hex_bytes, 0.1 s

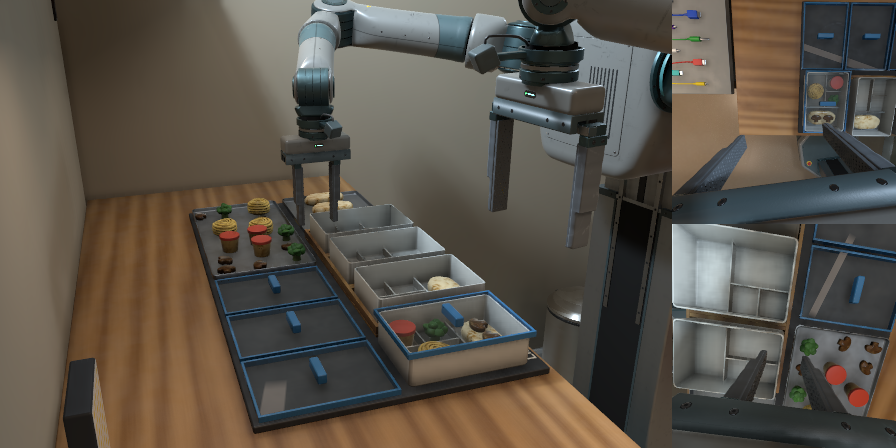R -45 463 1264, 0 100 0, -96 0 -29, 57. L 237 284 760, 0 100 0, -44 0 90, 128. Base. Camera 1399, -1 35 93, 100 2 0

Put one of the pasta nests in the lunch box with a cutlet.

6EA8A68148008008008DB800800800800800800000800800800
